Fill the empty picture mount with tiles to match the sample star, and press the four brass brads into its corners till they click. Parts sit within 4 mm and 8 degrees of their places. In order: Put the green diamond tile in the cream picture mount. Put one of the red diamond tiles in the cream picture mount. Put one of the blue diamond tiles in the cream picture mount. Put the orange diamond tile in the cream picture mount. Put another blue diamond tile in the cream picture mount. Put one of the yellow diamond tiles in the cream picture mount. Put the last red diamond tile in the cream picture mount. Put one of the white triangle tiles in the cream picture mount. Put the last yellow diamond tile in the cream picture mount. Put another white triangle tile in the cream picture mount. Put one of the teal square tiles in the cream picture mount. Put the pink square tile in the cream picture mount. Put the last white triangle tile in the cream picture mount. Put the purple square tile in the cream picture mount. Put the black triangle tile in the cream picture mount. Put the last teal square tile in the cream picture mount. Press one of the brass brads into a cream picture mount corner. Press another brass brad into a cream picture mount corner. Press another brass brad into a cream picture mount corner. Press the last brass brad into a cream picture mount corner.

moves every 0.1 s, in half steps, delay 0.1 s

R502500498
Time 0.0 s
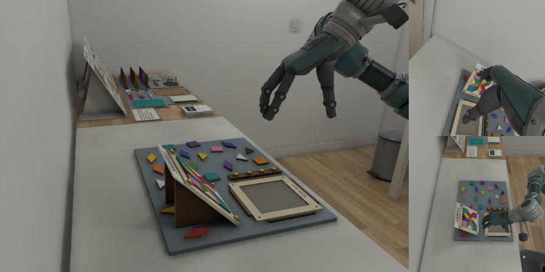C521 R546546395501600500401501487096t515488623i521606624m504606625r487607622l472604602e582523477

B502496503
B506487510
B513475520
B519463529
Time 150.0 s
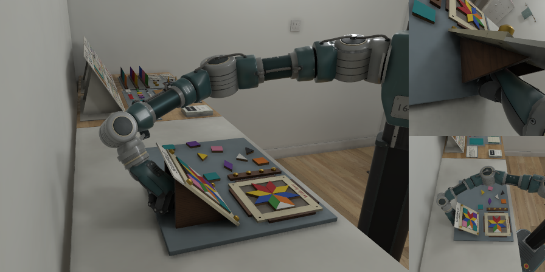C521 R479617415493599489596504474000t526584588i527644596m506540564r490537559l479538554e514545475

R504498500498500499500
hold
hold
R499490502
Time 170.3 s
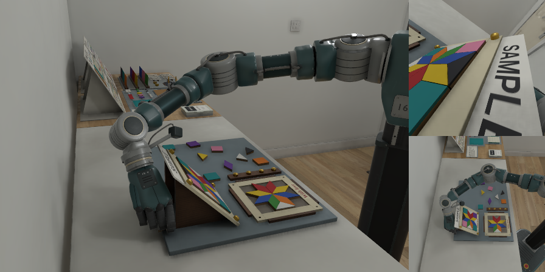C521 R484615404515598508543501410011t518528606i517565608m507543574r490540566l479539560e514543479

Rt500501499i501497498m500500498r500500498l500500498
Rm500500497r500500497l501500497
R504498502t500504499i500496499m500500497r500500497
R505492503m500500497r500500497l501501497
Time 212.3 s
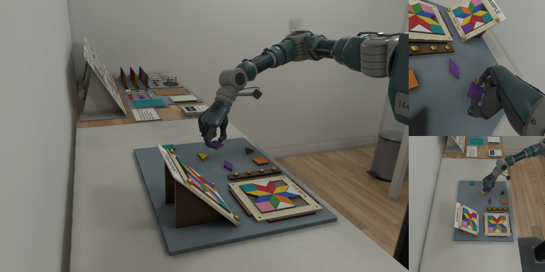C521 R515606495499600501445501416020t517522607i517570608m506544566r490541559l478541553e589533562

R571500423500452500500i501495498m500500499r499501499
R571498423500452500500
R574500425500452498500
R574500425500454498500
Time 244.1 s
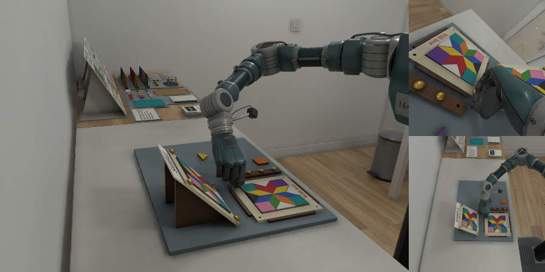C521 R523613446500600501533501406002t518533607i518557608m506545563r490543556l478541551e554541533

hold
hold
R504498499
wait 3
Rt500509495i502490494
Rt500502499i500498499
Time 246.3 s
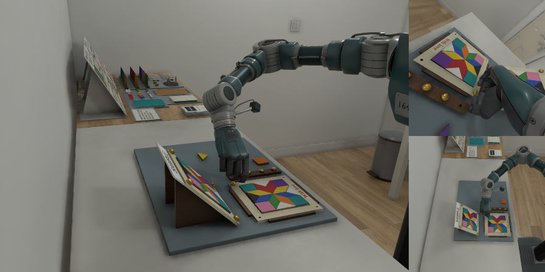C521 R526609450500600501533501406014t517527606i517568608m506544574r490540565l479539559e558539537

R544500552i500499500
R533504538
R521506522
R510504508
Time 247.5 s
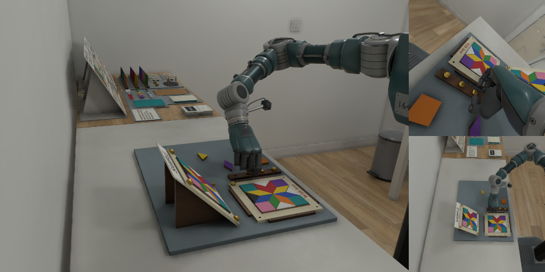C521 R536612462500600501533501406014t518527606i517567608m506543574r490541566l478539560e567539548

hold
hold
Rt500503500i500497500
Rt500505500i500495500
hold
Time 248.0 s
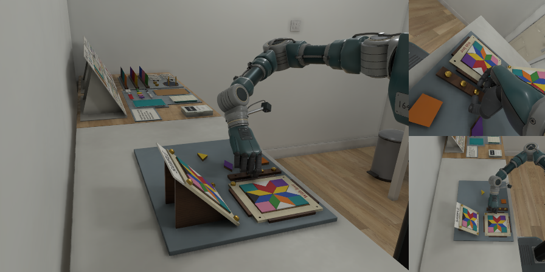C521 R536613462500600501533501406011t518528607i517565608m506543574r490541566l478539560e567539548

Rt500503500i501495500
Rt500502500i501495500
Rt500502500i501495500
Rt500502500i500495500
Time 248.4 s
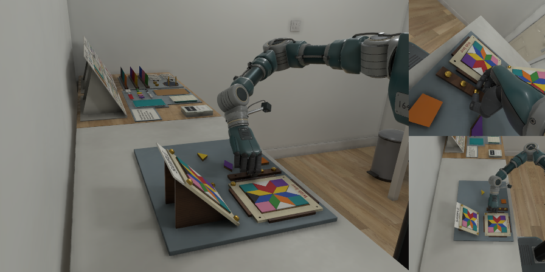C521 R536613462500600501533501406004t518532607i519559608m506543574r490541566l478539560e567539548

Rt500503500i500495500
Rt500501499i500498499m500500499l501500499
Rt501503497i501497497m500500497r500500497l501500497
R502500500
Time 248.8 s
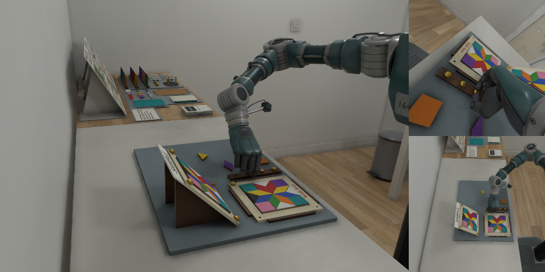C521 R536613462500600501533501406002t517533607i518557608m506543574r490541566l479539559e567539548

R502492500t500505498i501495498m500500497r500500497l501500497
R503484495t500503499i501495499m500500497r500500497l501500497
R503472487t499502499m500500497l500501498e495488497
R504464471i500496498m500500497r500501498e485486487
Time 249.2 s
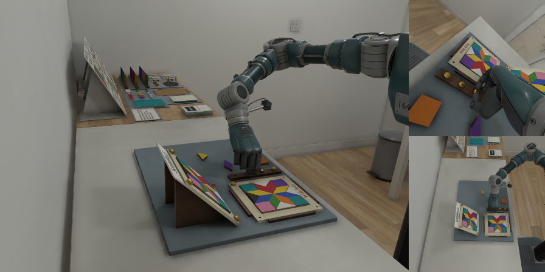C521 R536611462500600501533501406002t518533607i519557609m507544570r490540561l479539555e567539548

R505476440m500500499e466494466
R505494411
R504502395
R505502392
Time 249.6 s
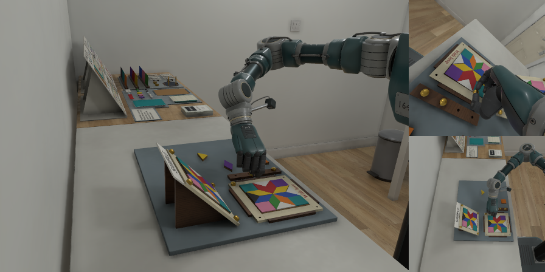C521 R536607447500600501533501406002t517533607i518557609m507544568r490541560l479540555e560537541

R508502394
R506502396e454504418
R505502399t501503498i501495497e460504417
R504502407498500500500m500500499l500501499e466504419
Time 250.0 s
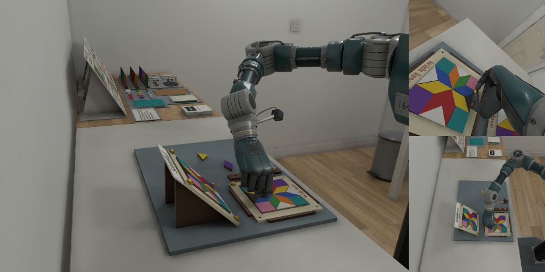C521 R536608424500600501533501406002t517533607i518557609m507544568r490541560l479540555e549539523

R506508431t500504498m500501498r499501499
R505512458r499501498l500501499
R504508483t500503498
R503502495i501496498r500499500
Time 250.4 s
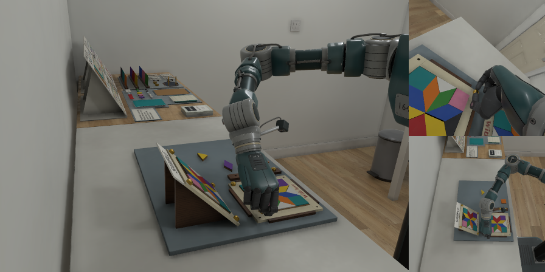C521 R537610411500600501533501406003t517533607i518557609m507545566r490542559l478541554e543540510

Rm500499501l501499501
Rt500502499r500500501
R502500498m500500502r500500501
R499504496
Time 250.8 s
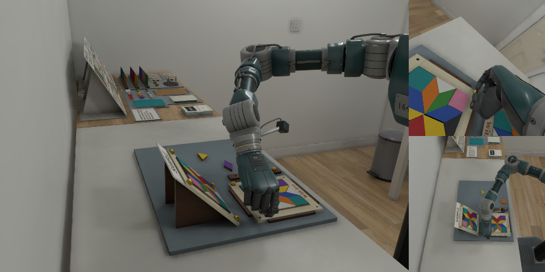C521 R537610411500600500533500406002t518533607i519557609m507544567r490541560l479540554e543541509

R497508495
R497508497
R500506498
R502506500
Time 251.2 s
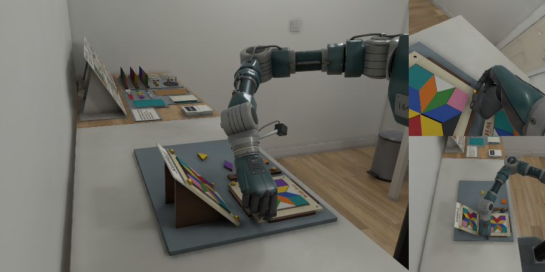C521 R536612410500600500533500406003t518533607i519557609m507544568r490541560l479540554e543542508

R504506499
hold
hold
hold
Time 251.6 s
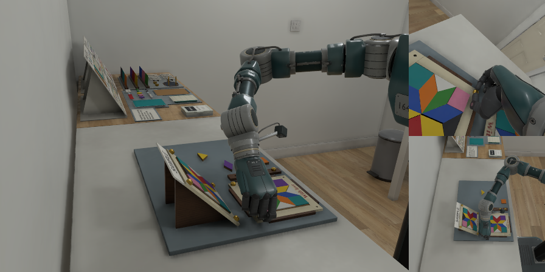C521 R536613410500600500533500406003t518533607i519557608m507544568r490541560l479540554e543543508

R502502498t500505497i501494497
R502504498t500507497i501493496m500500498r500501498l500501499
R502508500m500500497l500501498
R502512500t500509496i501491495r500501497
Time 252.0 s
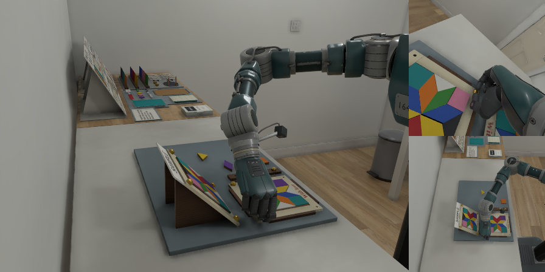C521 R536613410500600500533500406003t518533607i518557608m507544567r490542559l478541554e543543508

R502516500t501510495i502490494m500500497l500501498
R502520500t501511494i503489493m500501498r500501498
Rt501513494i503487493m500501498
Rt500514493i501486492
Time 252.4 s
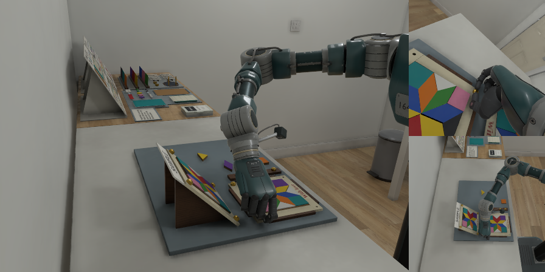C521 R535614410500600500533500406002t519533606i523557608m507545564r490543556l478542551e543543508

R506508499t501515493
R502502498502500502500
Ri503485491
hold
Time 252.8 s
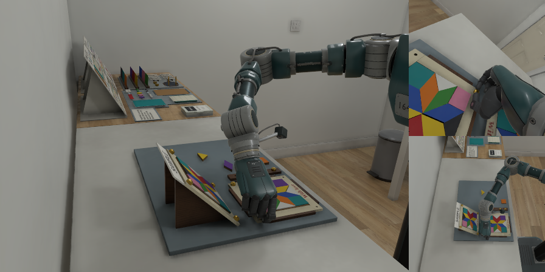C521 R536614410499600501533501406003t518533606i518557609m507545563r490543556l478542551e543543508

R503502497
R503502497
R502500500
hold
hold
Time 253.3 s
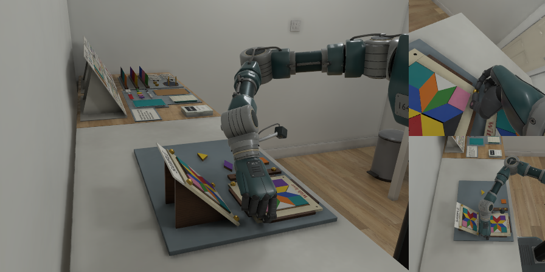C521 R536614410499600501533501406003t518534606i519557609m507545563r490543556l478542551e543543508

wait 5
Rt500514492
Rt500507497i501493496
Rt500499500i500499500
Ri500501500
R502500500t500498500i500502500
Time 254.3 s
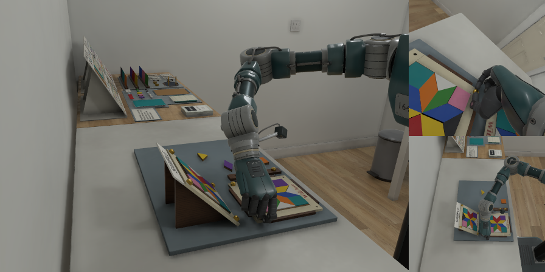C521 R536614410499600501533501406003t518533606i520557609m507545563r490543556l478542551e543543508

Rt500497501i500503500
Rt500496500i500504500
Rt499493500i498509499m500499505r500498504l500500502
Rt499496500i498507499m500499506r500499504l501498505
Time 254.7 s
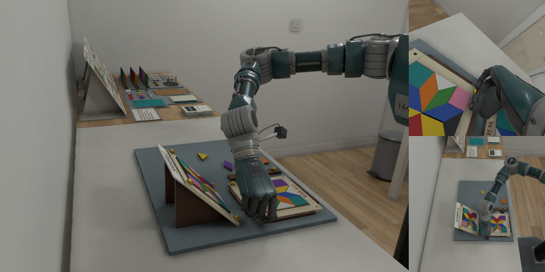C521 R535614410499600501533501406008t518530607i520560609m507545563r490543556l478542551e543543508

Rt499499500m500500506r500497504l500499503
Rt500501500m500500506r500499505l501498504
R504490501m500499505r500499505l501499504
R505476505r500501503l501499503
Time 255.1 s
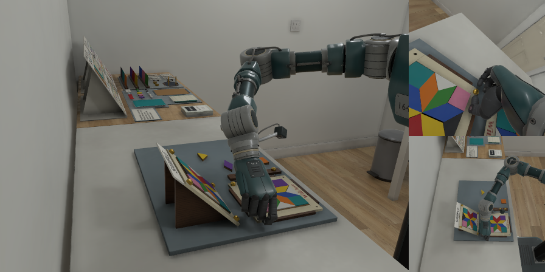C521 R535614410499600501533501406014t517526607i518567608m507544570r490540562l478540556e543543508

R507468525r500500502l500500502
R512470557
R515480581m500500501
R516492593e536488582
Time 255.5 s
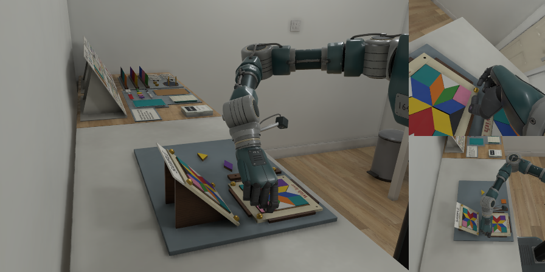C521 R537608417499600501533501406014t517527607i518567608m507543574r490540565l479539559e545540515

R517500597
R518500594
R518500594
R516500595
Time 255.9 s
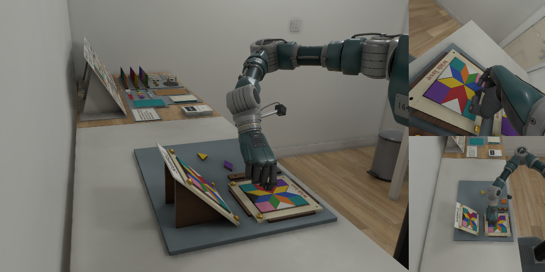C521 R540607438499600500533501406014t517527607i518567608m507543574r490540566l479539559e555538534

R516502593
R515502587
R513504571
R509504549
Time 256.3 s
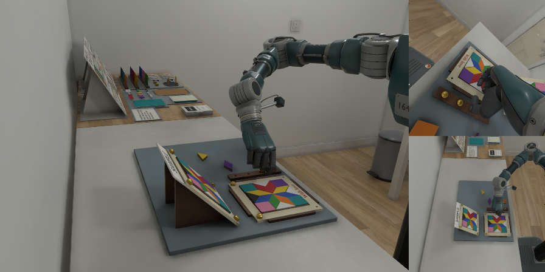C521 R543607458499600500533501406014t517527607i518567608m507543574r490540566l479539559e569537549

R505504525
R504502507
hold
hold
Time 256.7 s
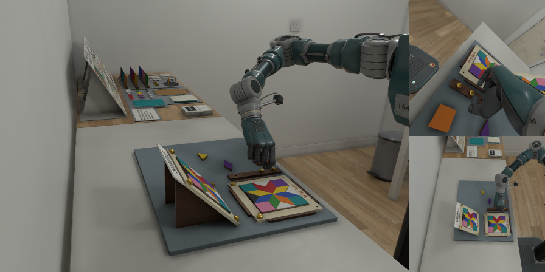C521 R545608465500600500533501406014t517527607i518567608m507543574r490540566l479539559e574537553

R504508499
R504518501
R504522501
R504520499
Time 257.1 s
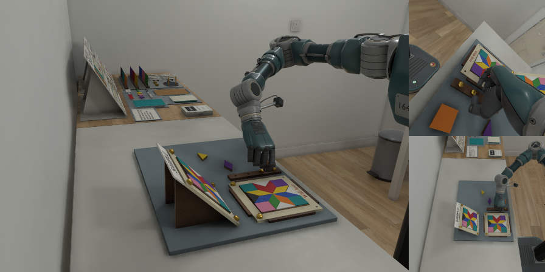C521 R545611466500600501533501406014t517527607i518567608m507543574r490540566l479539559e574537553

R504512499
hold
hold
Rt500503500i500497500
Rt500505500i500494500
